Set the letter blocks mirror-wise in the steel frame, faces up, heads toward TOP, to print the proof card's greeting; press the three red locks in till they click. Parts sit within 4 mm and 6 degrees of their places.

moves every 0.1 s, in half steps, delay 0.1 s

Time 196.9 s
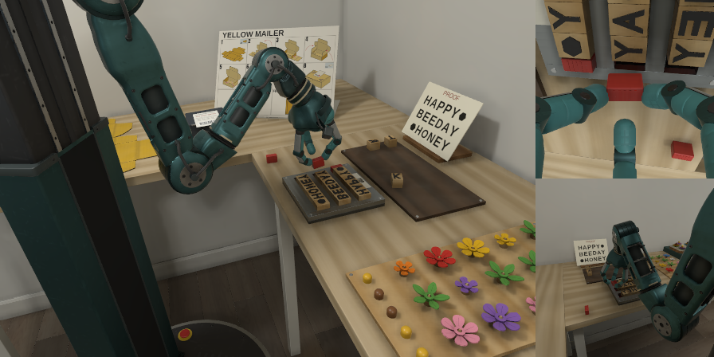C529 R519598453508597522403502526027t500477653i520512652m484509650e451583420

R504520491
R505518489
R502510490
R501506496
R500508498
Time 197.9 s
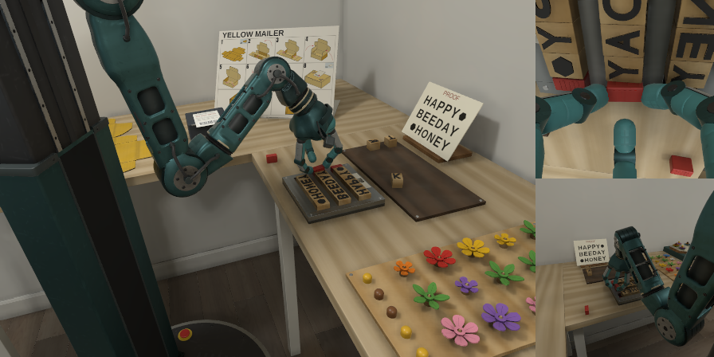C529 R519603451506598521403500525026t500477653i520512652m484509650e451583419

R508506502495500521500t500503499i496498499
R506504501t500501499i499499499
R502502502499500506500t500499500i501500500
R497500503m499501500
Rt500498500i501501500m498501500
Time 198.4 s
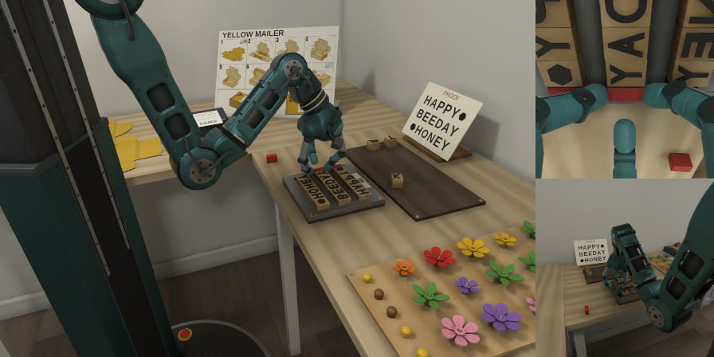C529 R520604452495598518404490526028t500476653i521512652m484509650e456582421

R499498504t500497500i502501500m497502500
R499494504t500497500i502501500
R499488504m497502501
R500484500
R500480498m497502502
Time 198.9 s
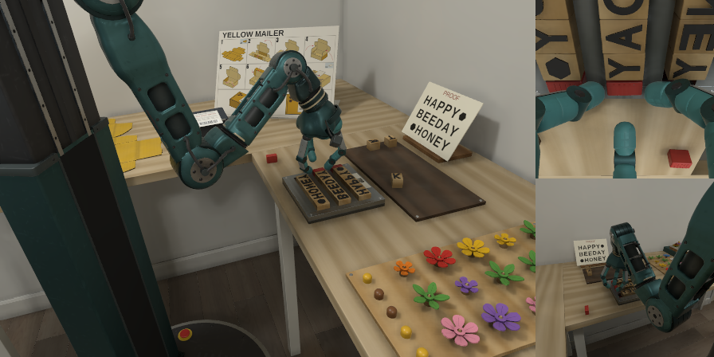C529 R520603452495598518404490526035t500472653i524514652m481511650e457581422

R501480496m496502502
hold
R500496500
Rm498501500
hold
hold
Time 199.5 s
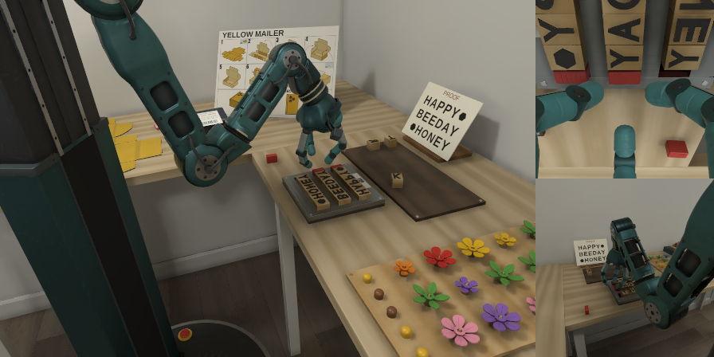C529 R520600452495598518404490526038t500472653i524514652m476514652e459581423

R490500498496500501500
R480500496493500505500
R473502494491500504500
R473502494491500504500
R482506496
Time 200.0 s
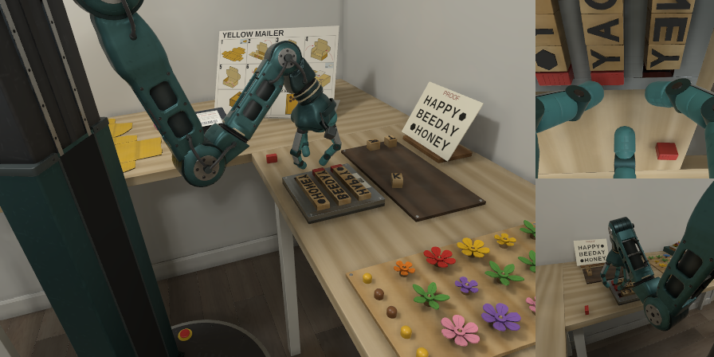C529 R515600451492599513404489526039t500472653i524514652m476514652e457581423

R494508499
R500514500500500502500
R500518500
R500518500
R498522500
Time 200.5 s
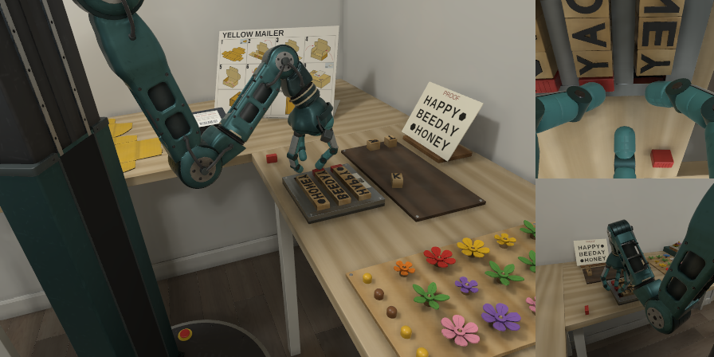C529 R515602450492599512404489526037t500474651i524514652m476514652e455582422

R498526502
R496530501t500496502
R493530503t500494503
R491528502t500493504
Rt500491505
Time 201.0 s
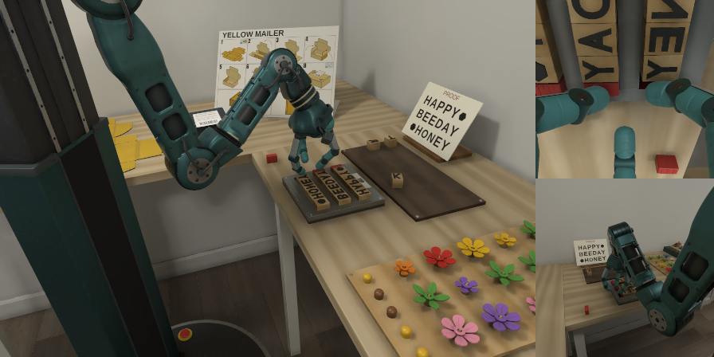C529 R515603450495599512404492526035t500477649i524514652m476514652e454582422

Rt500490505
Rt500489505
Rt500488506
Rt500487506
R493522503
R493514503t500486506
R493500503502500509500t500486506
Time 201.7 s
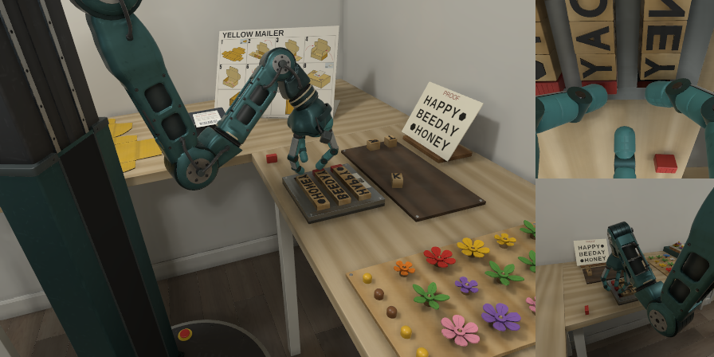C529 R515602450495599512404492526037t500474652i524514652m476514652e455582422

R495486505503502507500t500487505
R485478521503504503500
R470478543504504501500t500497500
R453486563504504499500t500507497
R445492574504506499500t500509496
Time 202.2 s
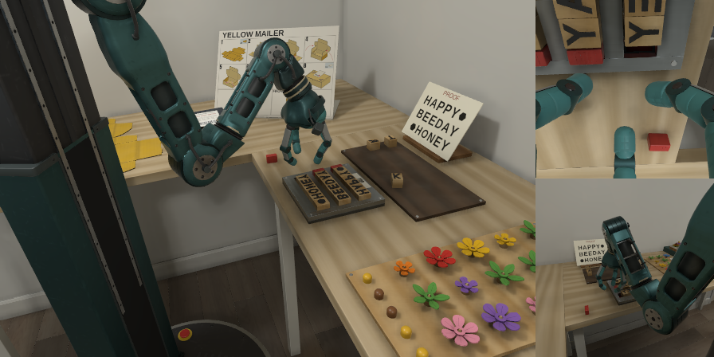C529 R509598458494599514405490529044t500464655i524514652m476514652e455582425

R442498575504506499500t500508497
R445500574504506499500
R451504565504506499500
R459508554
R471514539502504498500
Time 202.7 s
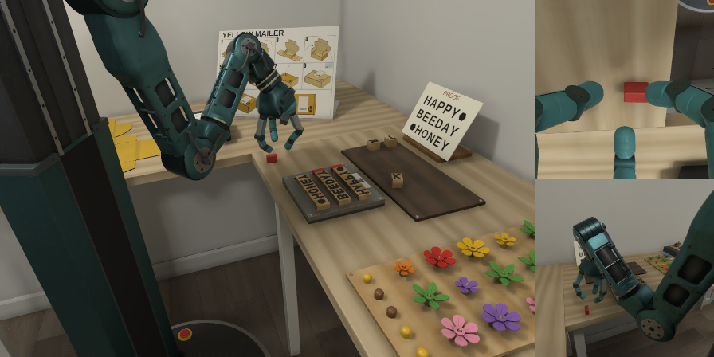C529 R496599476496598517406491534039t500472652i524514652m476514652e451581430

R483516523
R492512510502502500500
hold
hold
hold
R499512506
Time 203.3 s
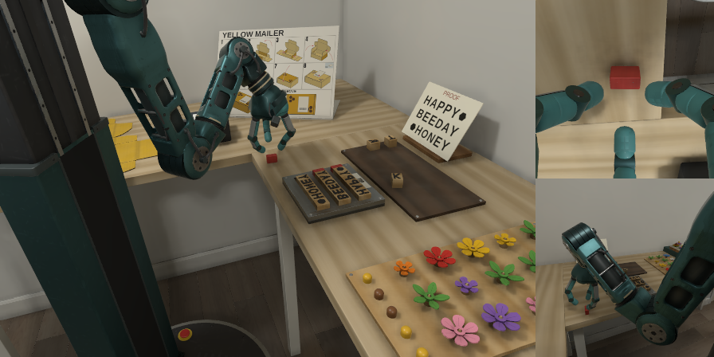C529 R493601479497598518407490535039t500472652i524514652m476514652e449581430

R497524512
R495528511
R498522510
R499516506
R500512502t500503500i498499500m502499500
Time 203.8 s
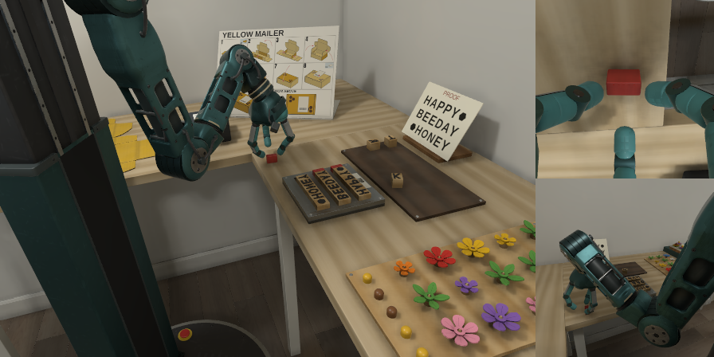C529 R493606481497598518407490535039t500472652i524514652m476514652e448582429

Rt500505500i496498500m504498500
R500504498t500505500
Rt500501500i499499500m501500500
Rt500503498i495497497m504498498
Rt500504498i494497497m504498498
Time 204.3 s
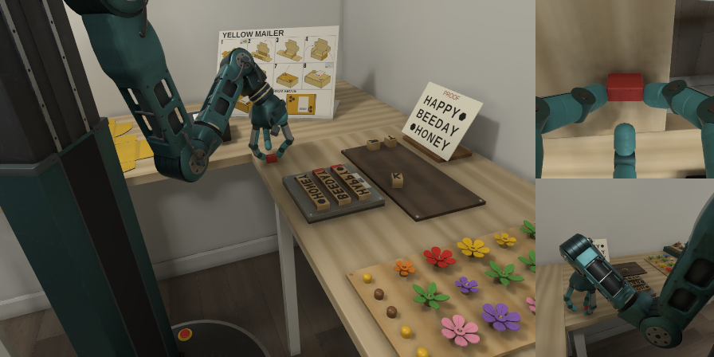C529 R493607481497598518407490535032t500476653i521512653m479512652e448582429

Rm505497499
Rt500505499i495497499
hold
R500498500
R500492500
